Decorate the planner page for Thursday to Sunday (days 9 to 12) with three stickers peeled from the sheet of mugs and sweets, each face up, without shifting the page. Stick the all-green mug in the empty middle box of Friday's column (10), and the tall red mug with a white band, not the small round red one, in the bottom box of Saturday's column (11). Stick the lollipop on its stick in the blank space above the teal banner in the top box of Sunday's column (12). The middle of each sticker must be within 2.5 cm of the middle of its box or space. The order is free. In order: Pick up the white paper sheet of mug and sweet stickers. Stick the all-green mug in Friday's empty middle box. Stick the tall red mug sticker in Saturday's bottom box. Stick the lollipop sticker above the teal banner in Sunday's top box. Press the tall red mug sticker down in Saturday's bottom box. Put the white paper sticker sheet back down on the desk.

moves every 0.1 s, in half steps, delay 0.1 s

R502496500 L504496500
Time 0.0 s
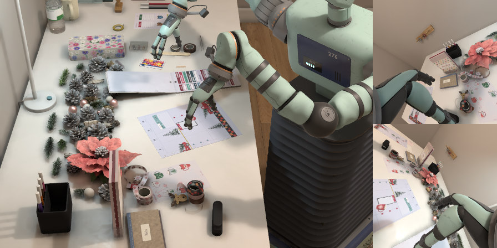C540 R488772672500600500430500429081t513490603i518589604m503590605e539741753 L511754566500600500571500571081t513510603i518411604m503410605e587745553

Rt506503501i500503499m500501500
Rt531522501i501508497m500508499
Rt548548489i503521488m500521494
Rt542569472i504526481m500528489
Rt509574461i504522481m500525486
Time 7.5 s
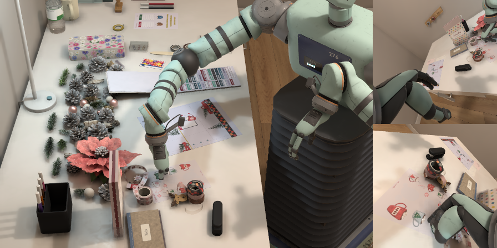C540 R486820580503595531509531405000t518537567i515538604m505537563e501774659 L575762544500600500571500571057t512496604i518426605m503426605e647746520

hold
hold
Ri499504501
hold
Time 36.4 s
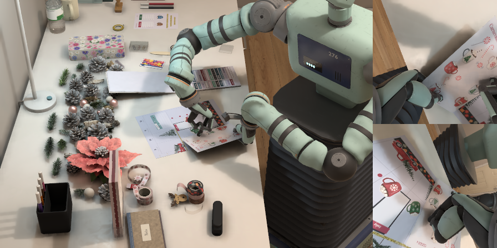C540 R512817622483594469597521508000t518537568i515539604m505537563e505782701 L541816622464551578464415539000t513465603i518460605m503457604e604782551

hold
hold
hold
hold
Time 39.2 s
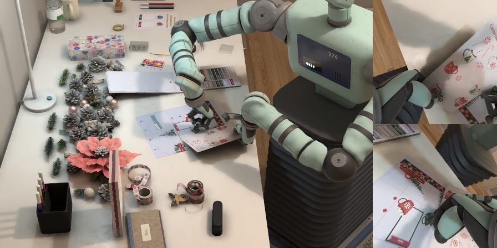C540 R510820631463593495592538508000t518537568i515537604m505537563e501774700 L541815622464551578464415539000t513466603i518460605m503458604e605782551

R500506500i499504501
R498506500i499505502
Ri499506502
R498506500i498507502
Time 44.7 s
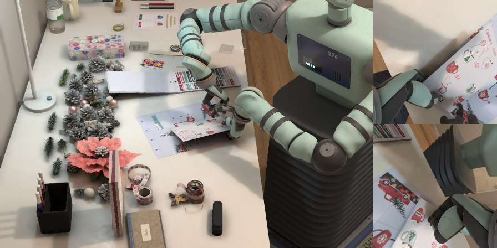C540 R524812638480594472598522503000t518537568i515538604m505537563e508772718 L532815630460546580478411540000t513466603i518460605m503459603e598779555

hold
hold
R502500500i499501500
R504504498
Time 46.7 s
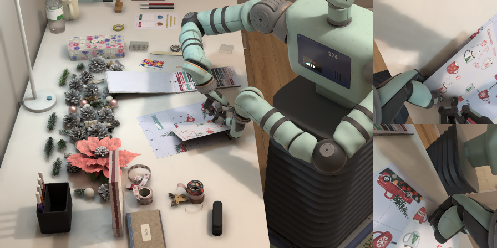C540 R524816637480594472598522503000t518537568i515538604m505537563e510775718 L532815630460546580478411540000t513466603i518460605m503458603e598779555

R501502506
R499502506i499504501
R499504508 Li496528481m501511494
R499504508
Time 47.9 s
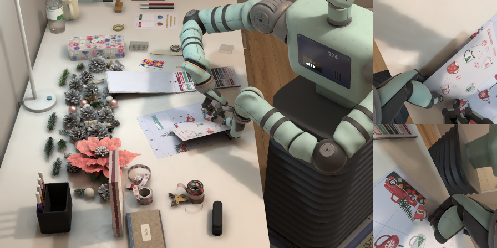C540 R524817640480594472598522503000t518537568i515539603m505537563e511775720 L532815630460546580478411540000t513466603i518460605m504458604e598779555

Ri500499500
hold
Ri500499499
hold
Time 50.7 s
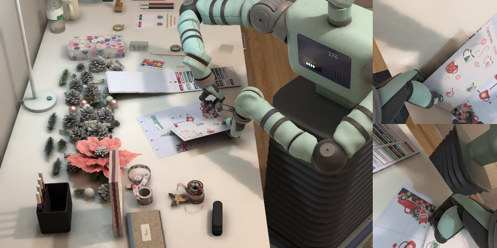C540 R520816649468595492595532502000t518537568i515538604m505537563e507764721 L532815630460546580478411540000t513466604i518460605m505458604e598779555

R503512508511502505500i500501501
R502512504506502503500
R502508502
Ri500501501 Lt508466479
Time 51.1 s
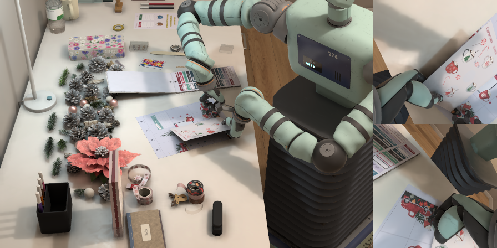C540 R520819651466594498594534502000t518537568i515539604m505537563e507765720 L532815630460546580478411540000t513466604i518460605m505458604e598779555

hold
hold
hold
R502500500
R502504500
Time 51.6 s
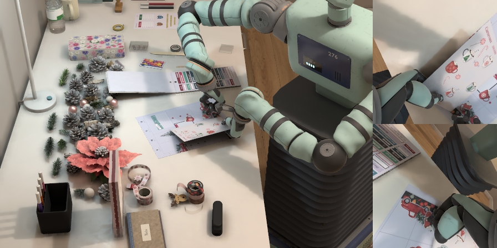C540 R520819651466594497594534502000t518537568i515539604m505537563e507765720 L532815630460546580478411540000t514466604i518460605m505459604e598779555

R502506500
R502508500i499502501
R500508500i499504502
hold
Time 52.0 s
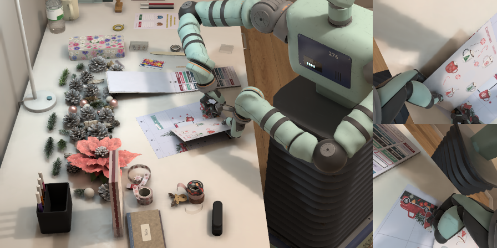C540 R521820650466594497594534502000t518537568i515535603m505537563e507766720 L533815630460546580479411540000t514466604i518460605m505459604e598779555

Ri498508503
Ri498509503
R500506500i498510504
Ri498511504
Ri498512504
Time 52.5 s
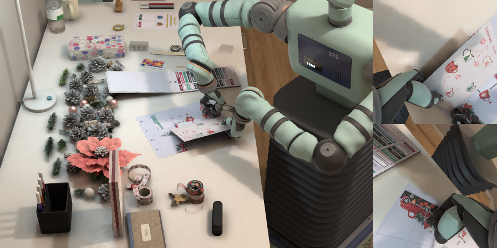C540 R521820650465594497594535502000t518537568i516534602m505537563e507767719 L533815630460546580479411540000t514466604i518460605m505459604e598779555

Ri498510504
Ri498511504
Ri498512504
Ri497513504
Ri497514504
Ri497515505
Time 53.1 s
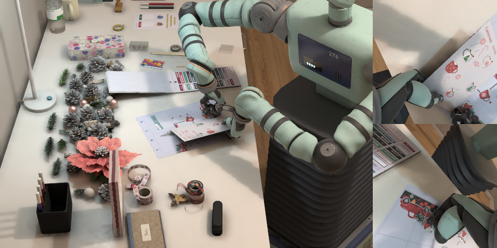C540 R520820650465594497594535502000t518536568i516534602m505537563e507766719 L533815630460546580479411540000t514466604i518460605m505459604e598779555

Ri497516505
hold
Ri497518505
hold
Ri496519505
R500506500i496520505
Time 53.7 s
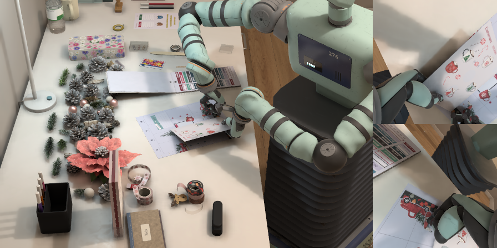C540 R520820650465594497594535502000t518537568i515535603m505537563e507766719 L533815630460546580479411540000t514466604i518460605m505459604e598779555

Ri496521505
Ri496522505
Ri496523505
Ri496523505 L502496500
Ri496524505 L502490500
R502502502i496525505 L502482500
R500496502 L500474500
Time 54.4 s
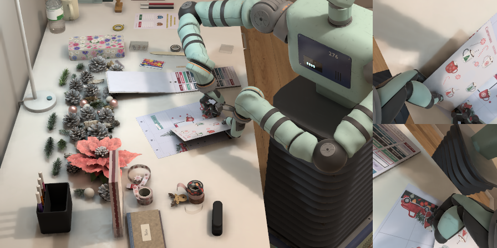C540 R520820650465594497594535502000t518537568i515536603m505537563e507766720 L533814631460546580479411540000t514466604i518460605m505459604e597778555

R500480504i495526504 L500470500
R499458510 L502470500t507466478i496527482m500510494
R496436516 L502466500
R494420523i501493499 L500460502
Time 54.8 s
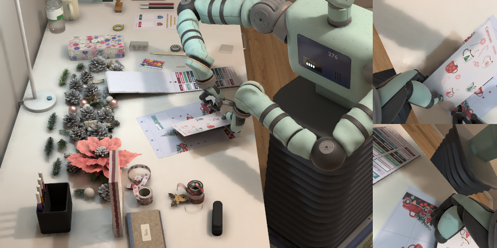C540 R519813652466594497594534502000t518537568i512558608m505537563e505757722 L532808630460546580478411540000t514466604i518460605m504459604e596774554

R488414517i502486498e501422514 L490460503504500498500m501509495
R476418506500500498500i502487498 L476470506508500495500
R460438486497498494500i501492498 L467482507509500493500
R444470459497498492500i501495498 L461490510509500493500m500510494e479504528
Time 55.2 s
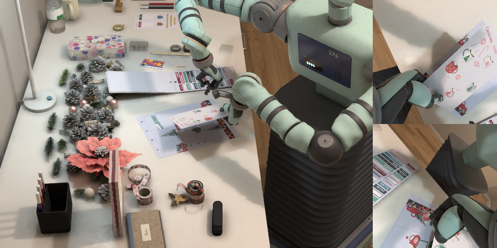C540 R516798655466594497594534502000t518537568i514546606m505537563e506743724 L529802631461544581477410538000t514466604i518460605m504458604e594770555

R434494444497500492500 L459494508511500493500
R436504438497500494500i500499500 L459496508511500493500
R438504438495500494500i500498500 L463494510510500495500
R440504439495500494500 L467492511510500495500
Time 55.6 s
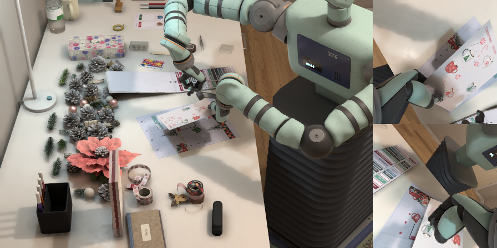C540 R501796642473596495596527502000t518537568i514541605m505537563e498751710 L519801634464540585471409530000t513466604i518460605m503458604e588770563

R438506440495498494500i500499500 L475496508508500495500
R436506438496498496500 L482504504506500497500
R443504433495500494500 L490504501
R453500428495500490500
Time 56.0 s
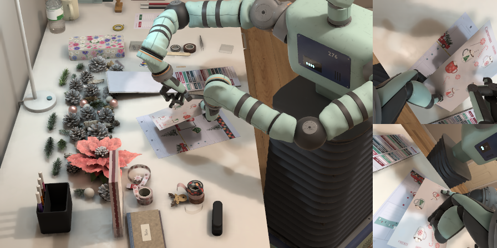C540 R488797630478597492597523502000t518537568i515539604m505537563e495756699 L514801635466536587468409526000t513466604i518460605m503458604e585769567

R475492424493498485500
R502482419488498481500 L504498500
R520494432488498483500
R524522456493500491500e510536457
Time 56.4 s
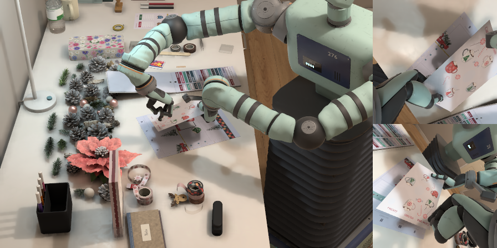C540 R483796613490599487599511502000t518537568i515539604m505537563e493758681 L513801635466536587468409525000t513466604i518460605m503458604e585769568

R518536478498500496500
R513532491
R510520495
hold
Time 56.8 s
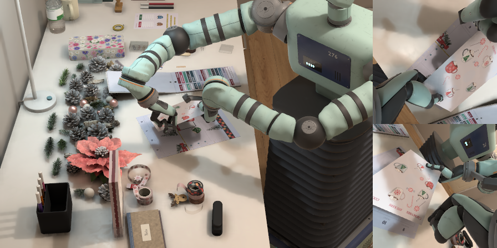C540 R486803606495599484600505503000t518537568i515539604m505537563e495765675 L513801635466536587468409525000t513466604i518460605m503458604e585769568

R504498500
hold
hold
R501500510 Lt505471484i496524486m501507496
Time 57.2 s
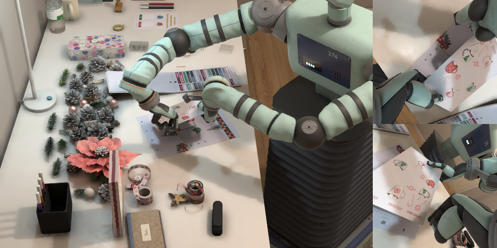C540 R487804606495599484600506503000t518537568i515539604m505537563e495765675 L513801635466536587468409525000t513466604i518460605m503458604e585769568

R500502518 Lt505475488i497521488m501506497
R494504521 Lt504478490i497519490m500505497
R490504519 Lt504479491i497517491
R486504521 Lt504480491i498515492m500504497
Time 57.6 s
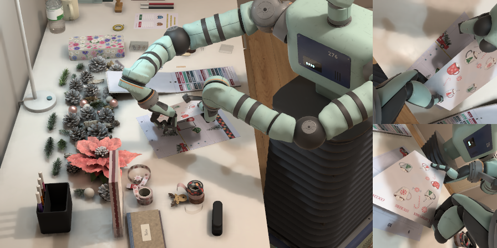C540 R485805610495599484600506503000t518537568i515539604m505537563e495766678 L513801635466536587468409525000t513467604i518461605m503458604e585769568

R482504526 Lt505481492i498514493m501502499
R481506532i500501500 Lt505482493
R481508536 Lt504483493i498514493
R484508538i500502501 Lt504484493
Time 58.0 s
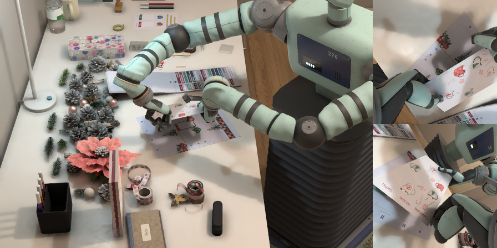C540 R480807617495598483600506502000t518537568i515538604m505537563e495766683 L513801635466536587468409525000t513467604i518460605m504458604e585769568

R487506537i500502501
R491504531 Li498513493
R496502522i499502501 Li498513494
R499500512 Lt504484494
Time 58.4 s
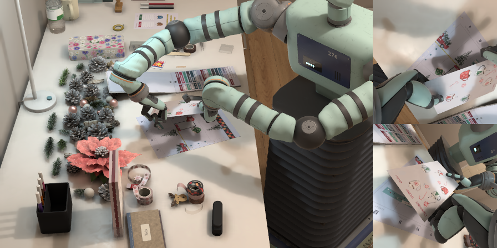C540 R478809623495598484600506503000t518537568i515540605m505537563e495766687 L513801635466536587468409525000t513467604i518460605m504457604e585769568

hold
hold
hold
R501498512
R500500524
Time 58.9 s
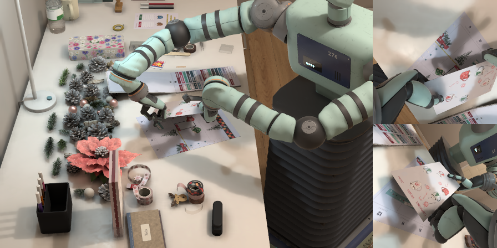C540 R477809624495599484600506503000t518537568i514540605m505537563e496765689 L513801635466536587468409525000t513467604i517460605m504458604e585769568

R499502534
R498504542
R500504544
R502504540
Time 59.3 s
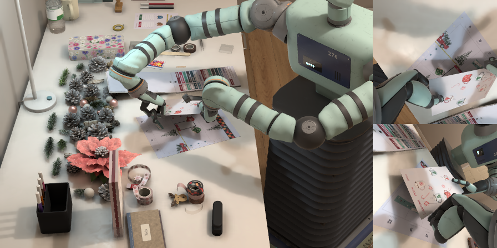C540 R477811632495598483600506503000t518537568i514540605m505537563e497765696 L513801635466536587468409525000t514467604i517460605m504458604e585769568

R505502534
R504500526
R499494508
R493490495
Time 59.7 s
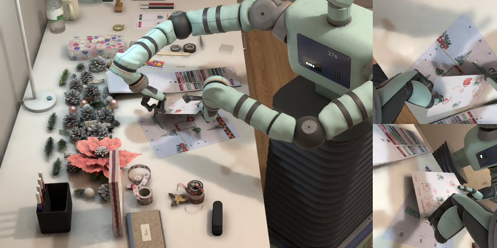C540 R477812639495598484600506502000t518537568i514540605m505537563e498764701 L513801635466536587468409525000t514467604i517460605m504458604e585769568

Ri500501500 Lt502484493
R502494498
hold
Ri500501501
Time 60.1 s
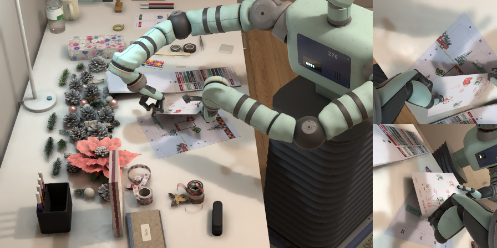C540 R476811638495599484600506503000t518537568i515539604m505537563e497764700 L513801635466536587468409525000t514467604i517460605m504458604e585769568

hold
R502492500498492502500 L504500502502500500500
R502484500494482505500 L504504504506498499500
R504478502492474505500 L505506506508498499500
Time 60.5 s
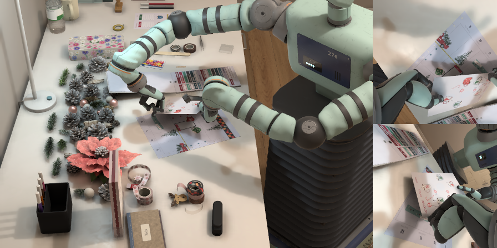C540 R476810638495598482600507507000t518537568i515540604m505537563e497763699 L513802635466535587468409524000t513467604i517460605m504458604e586770568

R504474502493468507500 L505508508510500499500
R504476504493466507500 L505508508510500499500
R505480508493466507500 L505510508510498499500i499511495
R507486509493466507500 L505512506508498497500e500506502
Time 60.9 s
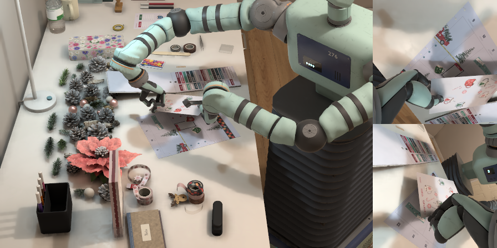C540 R476806638495597476596512527000t518537568i515540604m505537563e496761699 L513803637466530589467407518000t513467604i517461604m504457605e587773569

R509490513493464507500e498490504 L504510504e498498500
R510494517493464507500e499484510 L502510502502500500500e498502502
R512498519493466507500e501486514 L502510502m500505497
R512500519493468507500 L504510500
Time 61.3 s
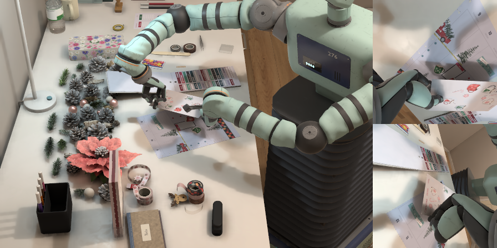C540 R477805641498595468582520553000t518537568i515540604m505537563e497758703 L513807638465526590466407514000t512467604i518461604m504456605e587774569

R512500521493466507500 L504510500
R512500521493466507500e506498518 L502508500i499509496m500506497
R512500519493466507500i499500500e506492518 L502506500e496496500
R512502519493466507500e506498518 Le496492498
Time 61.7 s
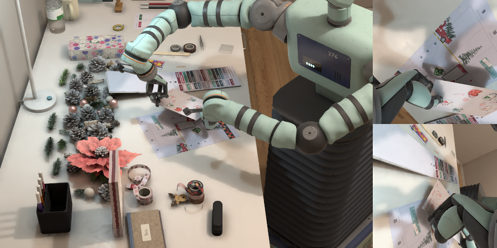C540 R479805645501593463568526569000t518537568i515540604m505537563e498757707 L513809638466526590466407514000t511467604i517462604m504456605e588775569

R512502519492466505500 L504500500t506483494i501512494m500504498
R512504517492466505500
R511508515493466507500
R511512509493466507500 L502496500i499509496
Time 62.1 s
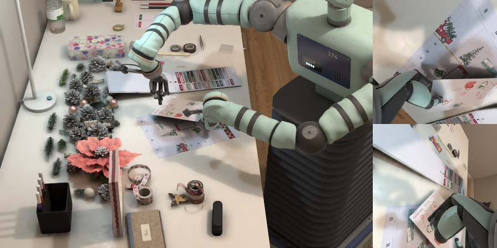C540 R482806648508591459546533582000t518537568i514540605m505537563e500757711 L514810638465526590466407514000t512467604i518461604m503457604e587774569

R510516503493466507500
R508520499495470507500
R506520499495474507500
R506514499494480505500
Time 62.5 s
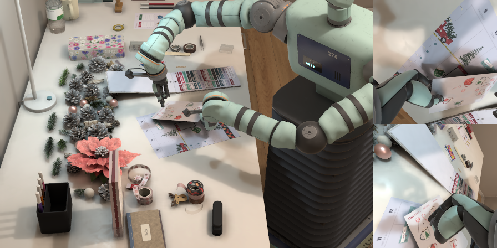C540 R483811649514589457520540589000t518537568i514540604m505537563e503765714 L513810638465526590466407514000t514467604i520460605m503457605e587774569

R506508497496486502500
R504504500498492502500
R504500500
hold
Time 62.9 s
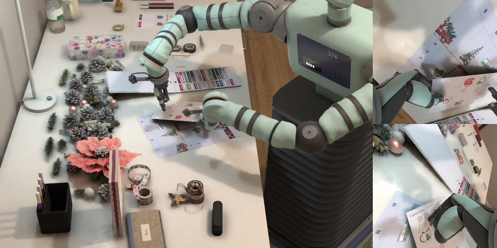C540 R484814649517588456511543590000t518537568i514540604m505537563e504767714 L513810638465526590466407514000t514467604i520460605m503457605e587774569

hold
R502496500
R497494492
R495494486
R499496490
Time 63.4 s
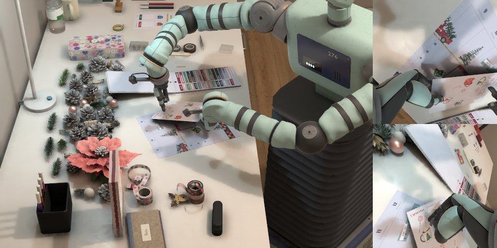C540 R484814648517588456511543590000t518537568i514540604m505537563e504767713 L514810638465526590466407514000t514467604i520460605m503457605e587774569

R504500496
R504502498
R504504500
R504506500
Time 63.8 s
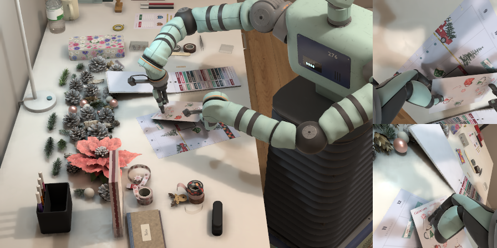C540 R483814647517588456511543590000t518537568i514540604m505537563e503768712 L513810638465526590466407514000t514467604i520460605m503457605e587774569

R504506498
R504504500
R504500500
R504500500
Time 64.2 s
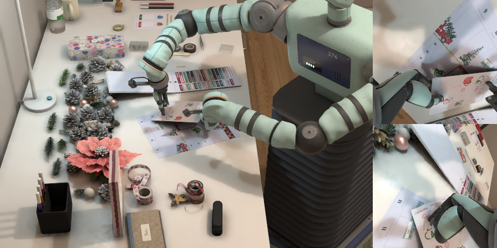C540 R484816647517588456511543590000t518537568i514540604m505537563e504770711 L513810638465526590466407514000t514467604i520460605m503457604e587774569

R504500500
R504502500i500501500
R504502500
R504502500i500500501
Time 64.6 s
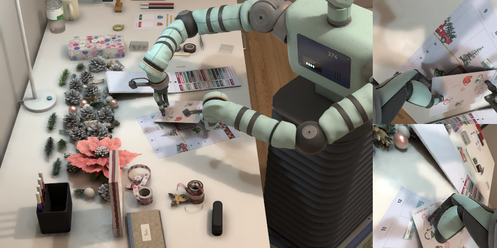C540 R484817647517588456511543590000t518537568i515539604m505537563e504770711 L514810638465526590465407514000t514467604i520460605m503458604e587774569

hold
R502502498 Lt502483493i496511495
R500502498i499504501
R498502498i499503501
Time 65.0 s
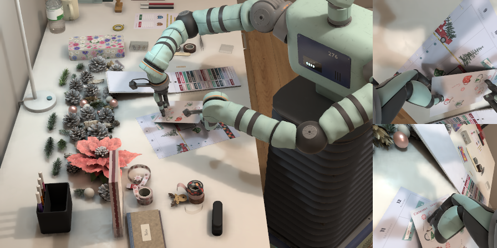C540 R484817647517588456511543590000t518537568i515537603m505537563e504771711 L514810638465526590465407514000t514467604i521460605m503458604e587774569

R498502498i499506502
R498504498
R498502496i499507502
R496502496
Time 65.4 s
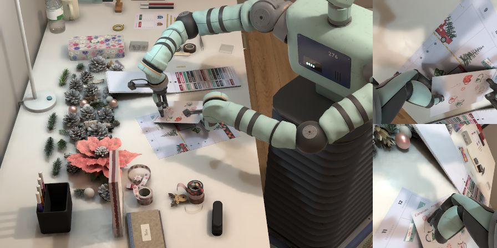C540 R483818646517588456511543590000t518537568i515536603m505537563e504771710 L514810638465526590465407514000t515467604i522461605m503458604e587774569

R496504496i499508502 Li494512495
R496504498i498509503
R496502498
hold
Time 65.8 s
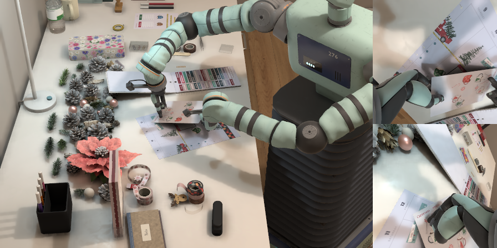C540 R481818646517588456511543590000t518537568i515537604m505537563e504771710 L514810638465526590465407514000t514467604i518460605m503458604e587774569

hold
Ri499509502
hold
Lt503479490i498515493m501504498
R504498502 Lt505468481i497523487m501509495
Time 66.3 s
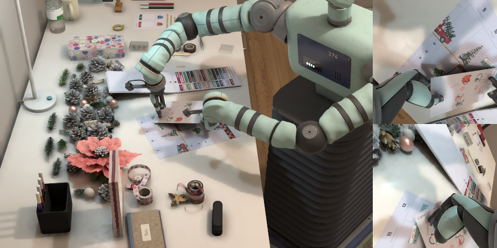C540 R481818646517588456511543590000t518537568i515538604m505537563e504771709 L514810638465526590466407514000t514466604i518459605m503458604e587774569

R505492506i498509503 Lt506464477i496526484m501510494
R502480504i498509503 Lt506464476i496526483m501511494
R502466500i498508502 Li496526483
R504450498i500499500 L504486500
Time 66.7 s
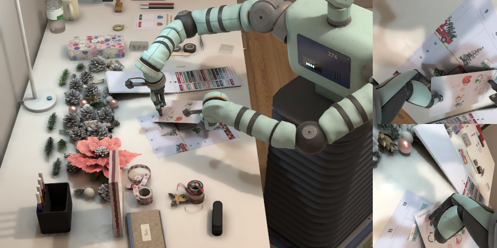C540 R481814646517588456511543590000t518537568i513546606m505537563e503768710 L513810638465526590466407514000t513466604i518460605m503458604e587774569

R504442498500498500500i501495499 L504476500
R500450504498490502500i501494498 L500468500500504502500
R499462508496480502500 L496468502500506502500
R499478514494474503500 L492490505500508502500e483474512
